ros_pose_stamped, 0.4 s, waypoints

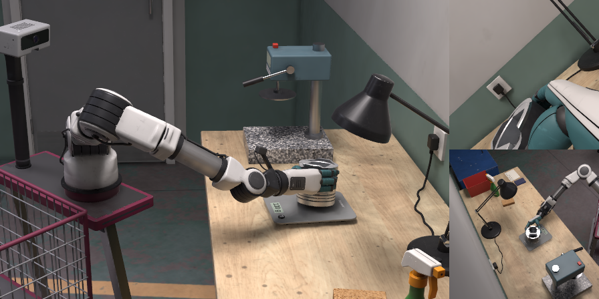R 536 -695 112, 91 35 -22, 36 -93 3, 84, tips 13 1 126, 19 105 123, 2 94 126, -14 99 122. Camera -971 -1700 894, 70 61 -37, 66 -75 1
pose: {position: {x: 0.5364, y: -0.6955, z: 0.1121}, orientation: {x: -0.766, y: -0.151, z: -0.616, w: 0.105}}
gripper: {position: 0.0838}
thumb: {thumb_x: 0.0129, thumb_y: 0.0005, thumb_z: 0.1259}
index: {index_x: 0.0187, index_y: 0.1051, index_z: 0.1227}
middle: {middle_x: 0.0019, middle_y: 0.0936, middle_z: 0.1259}
ring: {ring_x: -0.0142, ring_y: 0.0989, ring_z: 0.1222}

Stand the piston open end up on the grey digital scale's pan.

pose: {position: {x: 0.5260, y: -0.6997, z: 0.1050}, orientation: {x: -0.766, y: -0.152, z: -0.616, w: 0.103}}
gripper: {position: 0.0691}
thumb: {thumb_x: 0.0182, thumb_y: 0.0295, thumb_z: 0.1269}
index: {index_x: 0.0181, index_y: 0.0950, index_z: 0.1254}
middle: {middle_x: 0.0073, middle_y: 0.0835, middle_z: 0.1258}
ring: {ring_x: -0.0140, ring_y: 0.0928, ring_z: 0.1230}
